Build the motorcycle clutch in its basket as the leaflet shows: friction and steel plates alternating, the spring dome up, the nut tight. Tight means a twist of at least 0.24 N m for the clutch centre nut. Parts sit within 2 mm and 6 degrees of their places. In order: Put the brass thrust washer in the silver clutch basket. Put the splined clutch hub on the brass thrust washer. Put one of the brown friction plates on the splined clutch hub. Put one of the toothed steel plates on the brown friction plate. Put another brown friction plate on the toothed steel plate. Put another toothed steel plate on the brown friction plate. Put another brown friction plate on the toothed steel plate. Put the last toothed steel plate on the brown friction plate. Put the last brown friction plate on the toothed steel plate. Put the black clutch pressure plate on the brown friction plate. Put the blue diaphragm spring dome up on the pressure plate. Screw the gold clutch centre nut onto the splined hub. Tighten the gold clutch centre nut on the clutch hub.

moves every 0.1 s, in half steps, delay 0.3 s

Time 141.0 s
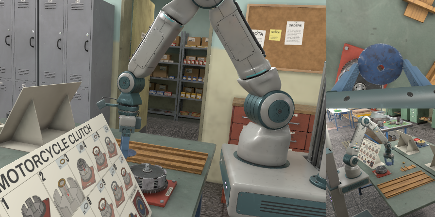C509 R481574466497600500483500598085e530446448

R552514470502496496500
R529520484e495504489
R509522495e482510495
R501516499e486508500
Re494504500
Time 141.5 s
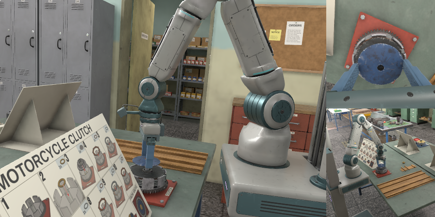C509 R495578458500600501480499598085e536442444

hold
hold
hold
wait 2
R499500501
R499504501
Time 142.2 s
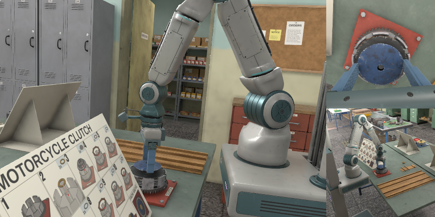C509 R495580458500600500480500598085e534443444

R500508500
R501510501
R501510501
R500512500
R500512500
R500508500
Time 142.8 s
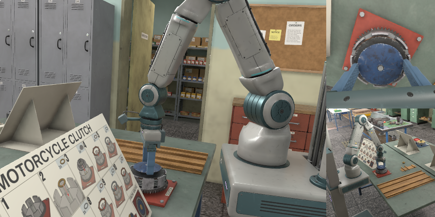C509 R495582458500600501480499598085e532445445

hold
hold
R500500500500500500510
R500500500500500500508
hold
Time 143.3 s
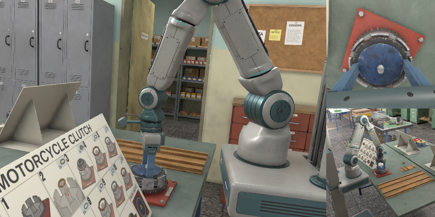C509 R495584458500600500480500598087e530446445

hold
R500494500
R500470500
R490450501500496500460
R453454506500486500460
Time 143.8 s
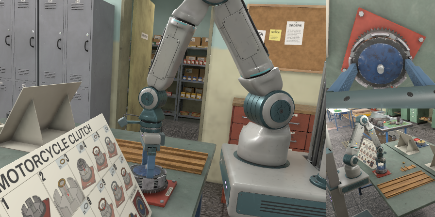C509 R495583458500600500480500598093e530445445

R416472510500476500487
R398490511499472499500
R395502511500470500500
R398510511500470500500e438544501
R396514510500470500500
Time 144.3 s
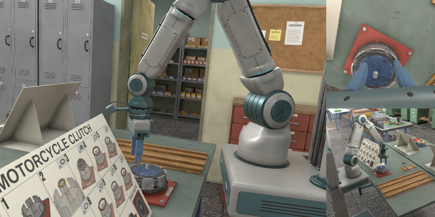C509 R480574460500600500465500594050e530445445

R396516510501470501500
R398520511500470503500
R398522511499470501500
R399524513499470501500
R401528511500470503500
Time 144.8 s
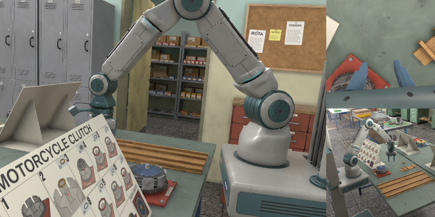C509 R452578463500600500440500580050e513459447

R401530511501470501500
R401530508500470500500
R405532510499472501500
R420530509500478503500
R442524508500482503500
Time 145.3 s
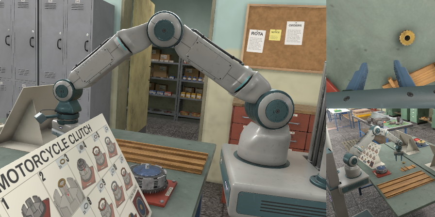C509 R424585466501600500419501559050e497481454

R470512503
hold
hold
hold
R496520501
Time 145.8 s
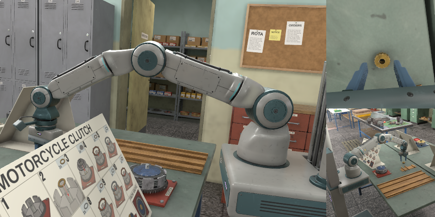C509 R411590467500600500412500548050e490496457

R494538503
R497540503
R500528500
R500514500
R500504500
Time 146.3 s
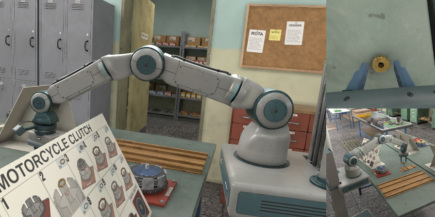C509 R410597467500600500412500548050e489501458

hold
R500498500500500500460
R500500500500500500460
R500500500500500500465
hold
